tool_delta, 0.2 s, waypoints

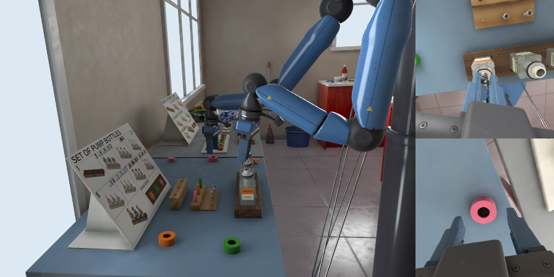R 4 440 1453, -1 100 0, 36 0 93, 66. L 98 312 942, -16 98 7, 41 0 91, 13. Base. Camera 499, -1 26 97, 100 5 0

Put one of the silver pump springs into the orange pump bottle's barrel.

R500500500 L486503504501500494487 B500500500
